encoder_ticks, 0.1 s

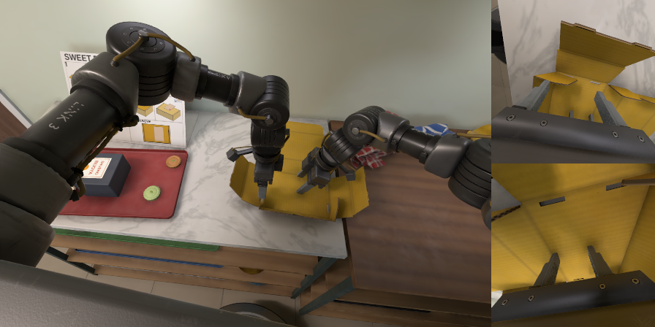R joints 71 18 -92 71 -61 -1 48, 565 -84 17, -1 34 -94, -100 -3 0, 53. L joints 90 3 -112 87 -67 0 87, 505 33 84, 2 -2 -100, 100 4 2, 85. Torso joints 822. Base. Head 11 53. Camera 120 13 670, 59 11 -80, 19 -98 0
2854,2256,1001,2859,1352,2032,2591,53,3069,2079,777,3038,1283,2047,3035,85,822,0,0,2048,2172,2650

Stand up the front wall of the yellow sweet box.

2848,2252,996,2852,1357,2034,2582,54,3071,2071,788,3137,1271,1951,3140,60,821,0,0,2048,2172,2650
